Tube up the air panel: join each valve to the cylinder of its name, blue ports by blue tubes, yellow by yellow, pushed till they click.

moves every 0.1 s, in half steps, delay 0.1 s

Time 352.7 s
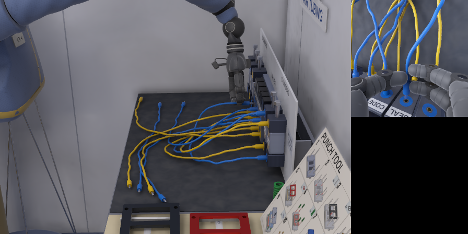C524 R550679686505593464500536593001t500485660i515507661m485511660e472548652

R504500500
R504502500
R504502500
R504502500
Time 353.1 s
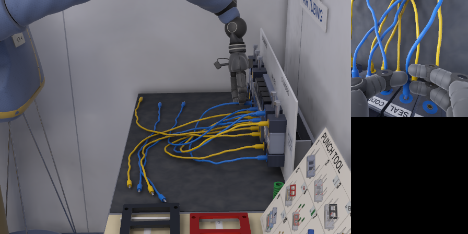C524 R551679686505593464499536593001t500486660i515507661m485511660e472548653

R504500500
R503500501
R503500501i500495497
Rt500507496
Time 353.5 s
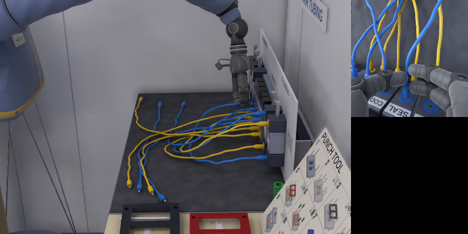C524 R552680686505593464500536593001t500486660i515507661m485511660e473550653

Rm500497499
hold
Rt500508495i500493496m500496498
R504494500t500512492i500490494m500492496
R510492498t500514491i500488493m500490495
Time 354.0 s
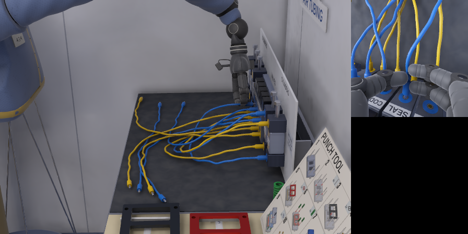C524 R552680686505593464500536593000t500486660i515507661m485511660e473550653

R513494499t500514491
R513498499
R515496500t500514491
R519496498
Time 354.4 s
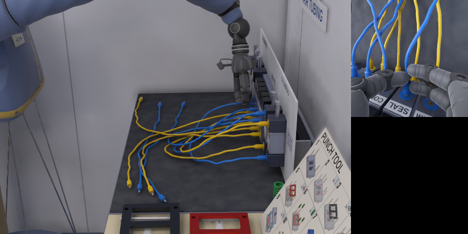C524 R554680686505593464499536593000t500487659i515505660m485511660e473551654

R522496499
R523496498m500489494
R520496500i500489493
R520494500
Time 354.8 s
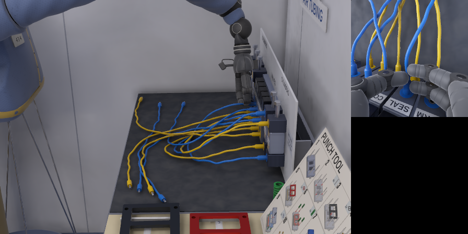C524 R555680686504593464499536593000t500487659i515505660m485511660e473552655

hold
hold
R512494501
R505496502
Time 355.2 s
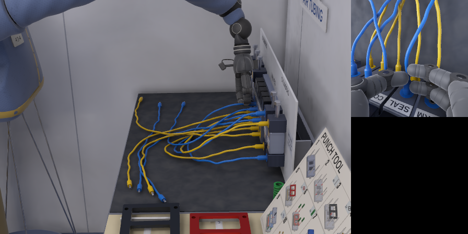C524 R555680686505593464499536593000t500487659i515505660m485511660e473552655

R497496503e497496503
R493496503
R493496503
R493496503
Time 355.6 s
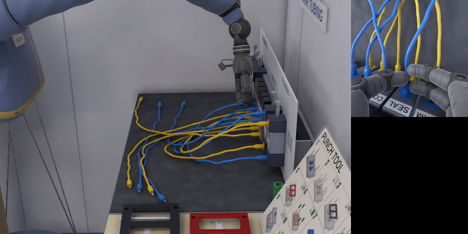C524 R555680686505593464499536593000t500487659i515505660m485510660e473550655

Rt500513492i500490494m500491495
Rt500514491i500489493m500490494
hold
R496496502t500508494i500495496m500495497
R498496501t500498498i500506499m500504499
R498494501t500491500i500514499m500510500
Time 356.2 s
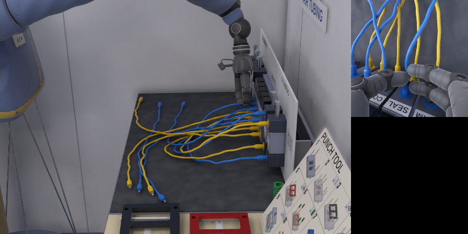C524 R555680686505593464499536593000t500487659i515507660m485511659e473550655

R495492503t500490501i500514500m500511501
R485482505t500492500i500512500m500508501
R472472502t500497500i500505501m500503501
R455464488t500500499i500501500
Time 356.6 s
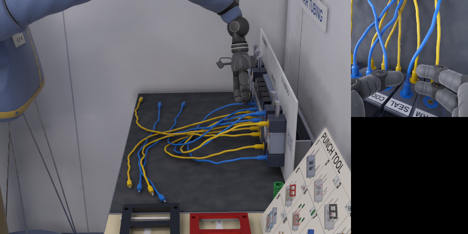C524 R553678687505593464499536593021t500477659i515521660m485521660e472549654

R441460472
R432464452503508501500i500499500e481460425
R428472434507518501500e479466406
R427480424509524500500
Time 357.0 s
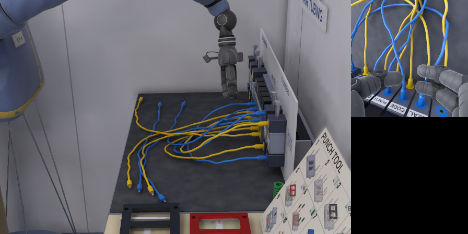C524 R540670678504594465503535594021t500478658i515521660m485521660e468539641

R429486418510530502500
R433494417510534502500
R438498419511536499500e472506383
R441500419511536499500e466508384
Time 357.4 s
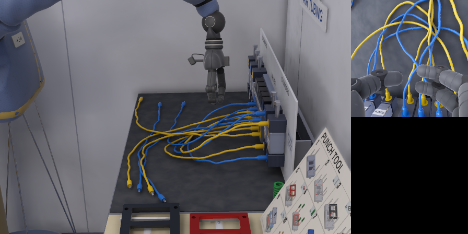C524 R523668659498596473528526592021t500478658i515521660m485521660e460535609

R443502420511536499500e462514385
R447506423510536498500e459520387
R447508423509536496500e455524389
R449510424509536496500e450526391
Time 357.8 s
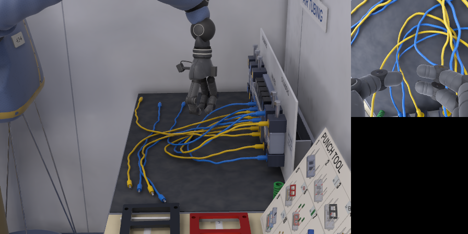C524 R511670641494598482552518583021t500478658i515521660m485521660e450538584

R451512423509536496500e444526394
R450514422508534494500
R450516420508534494500
R451520417507536492500
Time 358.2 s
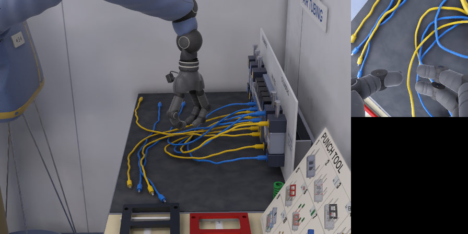C524 R501673624495599490573510567021t500478658i515521660m485521660e436544560

R451524413507536492500e421542400
R451530413506532493500e417540406
R453534412506530493500e419548416
R455540413504524494500e423554425
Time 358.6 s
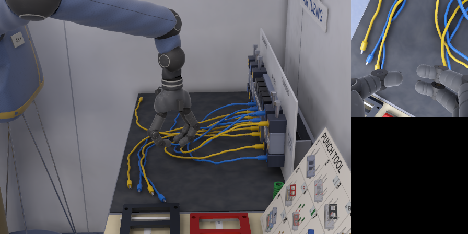C524 R491680605499600496588502547021t500478658i515521660m485521660e417553540

R460544415502516495500
R469546428e443566445
R477544440e462566460
R486538456
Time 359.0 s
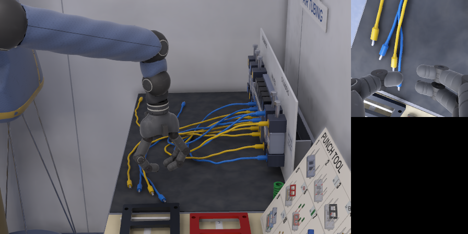C524 R484691588501600498591500540021t500478658i515521660m485521660e404565527

R490530469
R493522481
R496516486e494524492
Re497520495
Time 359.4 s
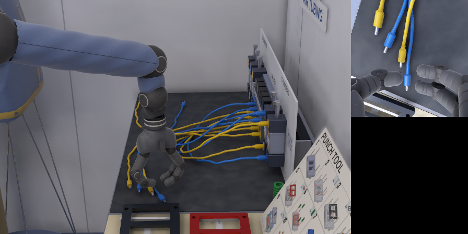C524 R483697583501600497591500540021t500478658i515521660m485521660e401570525

hold
hold
hold
hold
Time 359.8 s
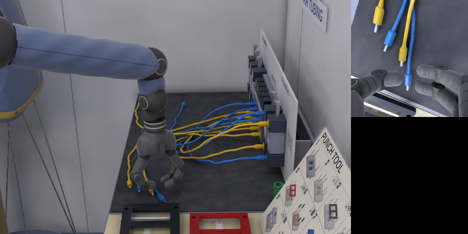C524 R483697582502600497591500540021t500478658i515521660m485521660e401571525

hold
R499496503
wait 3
R504506489
R510514478500498500500
R508520479
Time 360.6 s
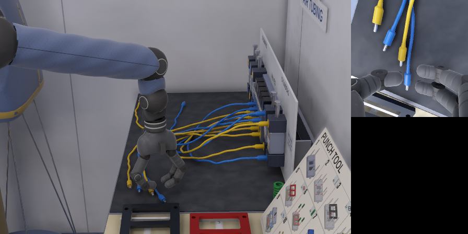C524 R483698582502600497591500541021t500478658i515521660m485521660e401571525

R505522487e500526496
R502522495e503532497
R502516499497498499500e503528497
R512506508499496498500e517514508
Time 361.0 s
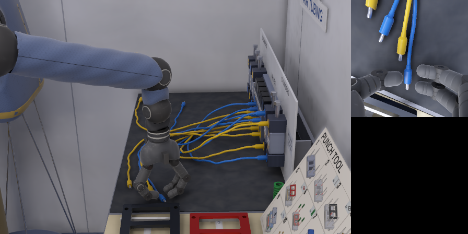C524 R485704578501600497591500541021t500478658i515521660m485521660e401577524

R525500515500494500500
R533498520500492500500
R531498519500492500500
R508496518
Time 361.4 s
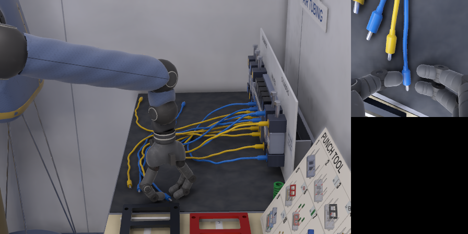C524 R491705581501600497589500546021t500478658i515521660m485521660e408576527

R486496517499498498500
R478498519
R482498519
R492498515
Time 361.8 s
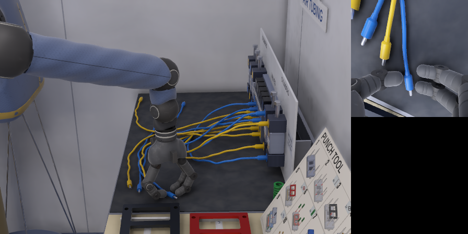C524 R489705584502600497588500547021t500478658i515521660m485521660e408577527

hold
hold
hold
hold
